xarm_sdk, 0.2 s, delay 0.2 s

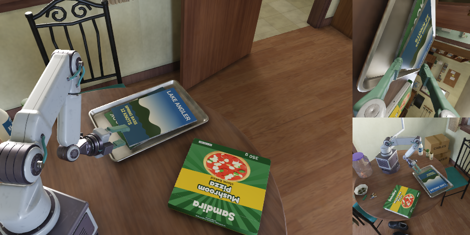R 376 -11 59, 81 -28 -51, 48 -17 86, 40. Camera -158 -398 862, 63 23 -75, 34 -94 0
arm.set_servo_cartesian([376.4, -10.5, 59.4, 120.4, -0.3, 70.6])
arm.set_gripper_position(344)

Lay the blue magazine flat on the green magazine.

arm.set_servo_cartesian([391.9, -0.3, 105.0, 125.8, -0.1, 70.5])
arm.set_gripper_position(578)
